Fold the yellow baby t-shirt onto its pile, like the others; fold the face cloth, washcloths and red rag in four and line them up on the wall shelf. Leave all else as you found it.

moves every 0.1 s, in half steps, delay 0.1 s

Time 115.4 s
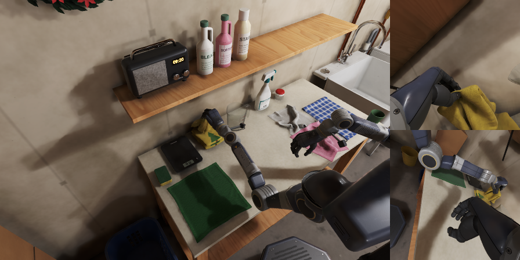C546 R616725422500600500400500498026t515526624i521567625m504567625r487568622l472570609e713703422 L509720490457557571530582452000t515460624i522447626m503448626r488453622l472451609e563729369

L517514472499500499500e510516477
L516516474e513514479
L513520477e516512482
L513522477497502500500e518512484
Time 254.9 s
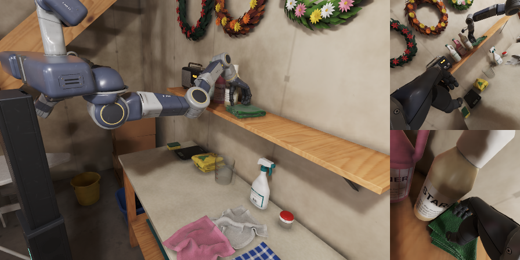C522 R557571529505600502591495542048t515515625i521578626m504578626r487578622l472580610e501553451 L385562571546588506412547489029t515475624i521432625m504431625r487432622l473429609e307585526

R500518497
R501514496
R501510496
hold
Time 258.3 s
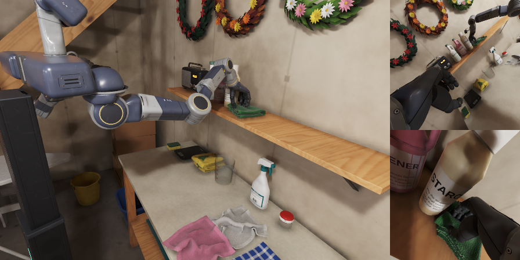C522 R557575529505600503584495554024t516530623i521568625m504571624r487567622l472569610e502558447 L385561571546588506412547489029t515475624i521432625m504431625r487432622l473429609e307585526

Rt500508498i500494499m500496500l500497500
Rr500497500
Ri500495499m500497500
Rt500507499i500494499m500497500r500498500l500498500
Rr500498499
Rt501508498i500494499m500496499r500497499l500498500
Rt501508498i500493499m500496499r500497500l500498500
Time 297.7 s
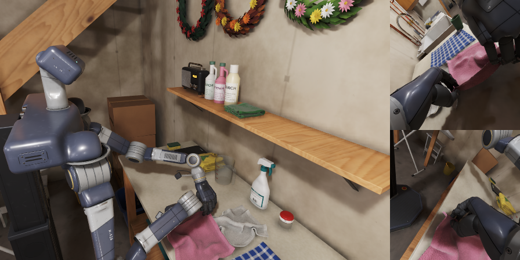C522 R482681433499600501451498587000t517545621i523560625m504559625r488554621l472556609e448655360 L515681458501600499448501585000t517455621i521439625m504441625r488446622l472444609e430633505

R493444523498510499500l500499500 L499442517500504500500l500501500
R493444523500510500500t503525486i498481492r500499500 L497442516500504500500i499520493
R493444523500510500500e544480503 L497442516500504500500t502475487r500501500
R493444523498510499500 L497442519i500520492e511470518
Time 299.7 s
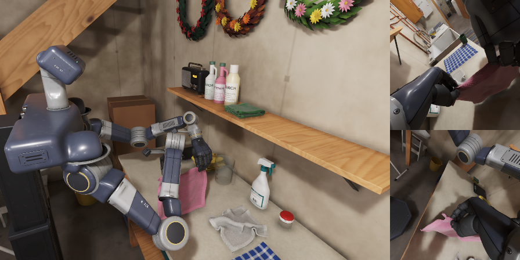C522 R473639460501600495469505595000t515545621i521559625m504558625r488553621l472555609e485634378 L509639481502600496454504588000t517454622i519439626m503445624r488448622l472446609e430620521

hold
L497498500
hold
hold
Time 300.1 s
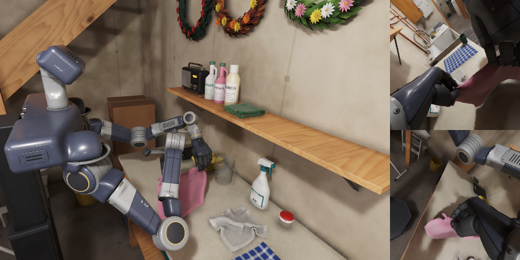C522 R473639460501600495469505595000t515545621i521559625m504558625r488553621l472555609e485634378 L509639481502600496454504588000t517454622i519439626m503445624r488448622l472446609e430620521

hold
L497500500498500499500
hold
L497498500
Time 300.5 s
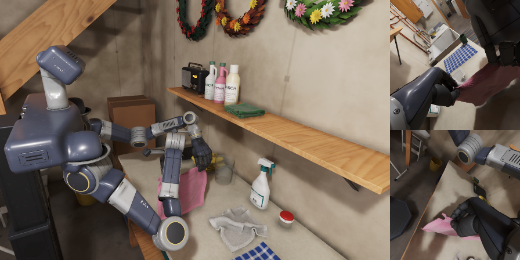C522 R473639460501600495469505595000t515545621i521559625m504558625r488553621l472555609e485634378 L509639481502600496454504588000t517454622i519439626m503445624r488448622l472446609e430620521

hold
hold
hold
hold
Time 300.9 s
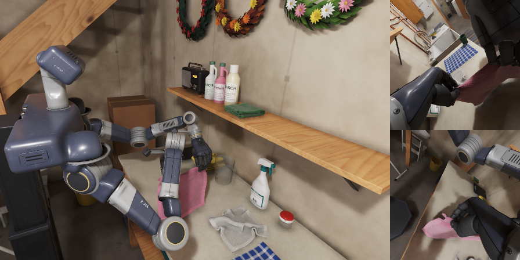C522 R473639460501600495469505595000t515545621i521559625m504558625r488553621l472555609e485634378 L509639481502600496454505588000t517454622i519439626m503445624r488448622l472446609e430620521

hold
hold
hold
hold
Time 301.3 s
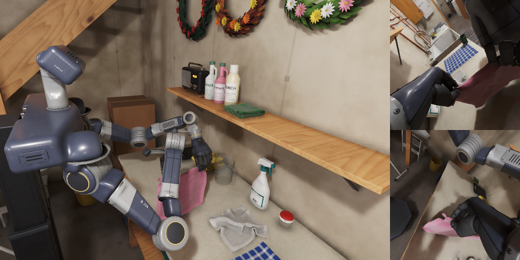C522 R473639460501600495469505595000t515545621i521559625m504558625r488553621l472555609e485634378 L509639481502600496454505588000t517454622i519439626m503445624r488448622l472446609e430620521

R491506508498502499500 L494506508
R486516517e502500510 L489516517498500499500
R481526526e500504513 L482526527
R478534532497500500500 L477534533496500499500
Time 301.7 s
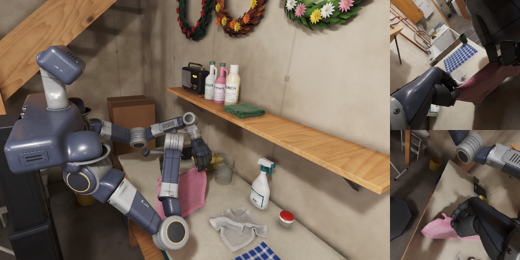C522 R472641461502600495470505595000t515545621i521559625m504558625r488553621l472555609e485634379 L508641482503600495454505588000t517454622i519439626m503445624r488448622l472446609e428621522

R476538535 L477536536496500499500e470524517
R476536535498500499500 L477538536497500497500e469522515
R476536535 L479538534497500497500
R477538533498500499500 L478538532497500497500
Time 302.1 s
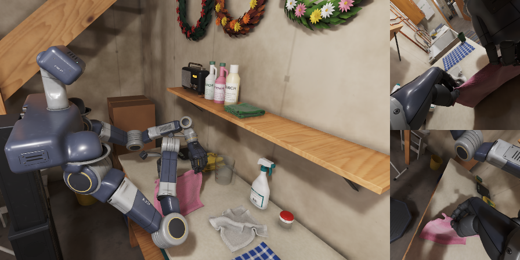C522 R468648468501600493470507595000t515545621i521559625m504558625r488553621l472555609e484637384 L505648489503600493454508588000t517454622i519439626m503445624r488448622l472446609e422627525

R478540532497500497500 L478538532496500499500
R478540532497500497500 L479538534494500498500
R477540533497500497500 L479540534
R477538533496500499500 L477540533497500497500
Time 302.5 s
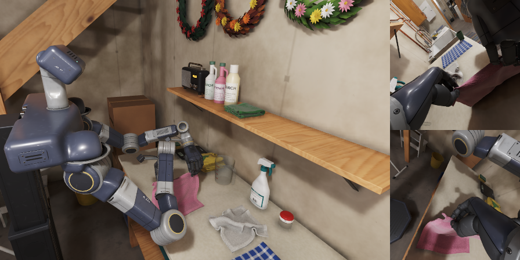C522 R463658476503600491470510595000t515545621i521559625m504558625r488553621l472555609e482639389 L500658497505599489454512588000t517454621i519439626m503445624r488448622l472446609e415633526

R478538532 L477540533497500497500
R480538533498500499500 L478540532495500496500
R478540532497500497500 L480538533494500498500
R477538533497500497500 L479536534496500499500
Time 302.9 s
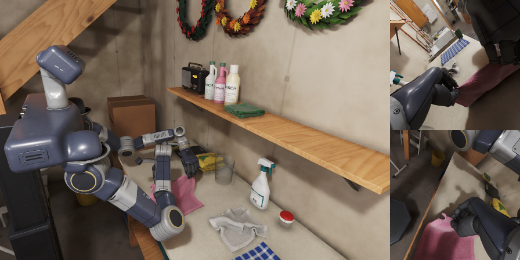C522 R459666484503599488470513595000t515545621i521559625m504558625r488553621l472555609e481641395 L496667504508599486454516588000t517454621i519439626m503445624r488448622l472446609e409638527

R477534536496502499500 L477534536497500497500
R476530537e498494540 L475532539497498497500
R475528539498500499500 L474528540497498497500
R475528539497500497500 L473528538497500497500
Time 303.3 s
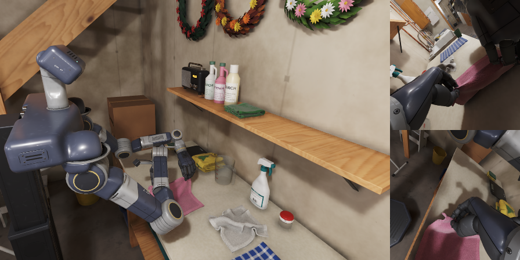C522 R454674492504599485471516594000t515545622i521559625m504558625r488553621l472555609e480641403 L491674513509598483454520587000t517454621i519439626m503445624r488448622l472446609e405640527

R475528539 L473528538496502499500
R475528539498500499500 L475528539496500499500e490496512
R475528539498500499500 L476526540497500497500
R475524539498500499500 L475524542497500497500
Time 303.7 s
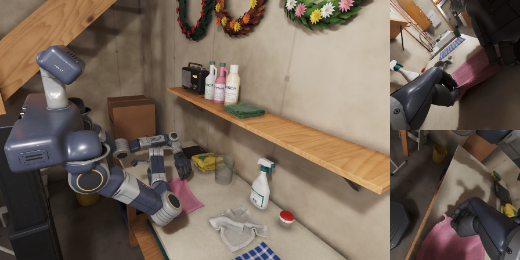C522 R449681501505598482471519594000t515545622i521559625m504558625r488553621l472555609e477640413 L486681521510597479455523586000t516454621i519439626m503445624r488448622l472446609e401641528

R472518542498500499500 L472518542
R472514545 L471514544
R472512545500500500500 L471512544500500500500
R472510542500500500500 L472510542
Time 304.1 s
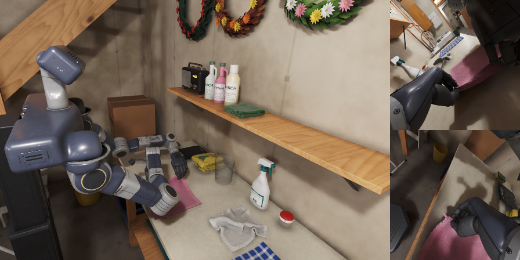C522 R444686510506598480471521593000t515545622i521559625m504558625r488553621l472555609e474638423 L481686531512597477455525586000t516454621i519439626m503445624r488448622l472446609e400640531

R477508533e485482540 L477508533498500499500
R483504523 L483504523
R492502509 L491502511
R497498500500500500500
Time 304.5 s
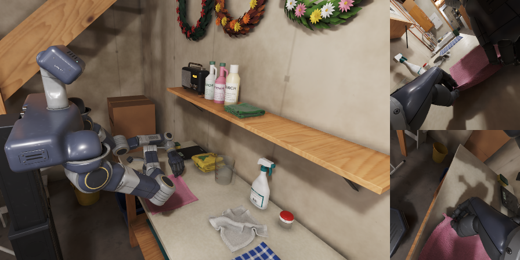C522 R439688519506598480471521593000t515545622i521559625m504558625r488553621l472555609e470635431 L476688539512596476455527585000t516454621i519439626m503445624r488448622l472446609e399638533

hold
R500498497
hold
hold
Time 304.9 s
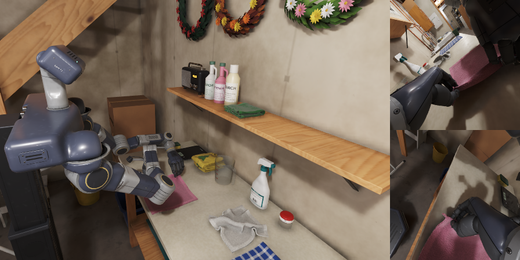C522 R439688519506598480471521593000t515545622i521559625m504558625r488553621l472555609e470634432 L476688540512596476455527585000t516454621i519439626m503445624r488448622l472446609e399638533

R500500497 L501498496
R501500496
L500496494
hold
hold
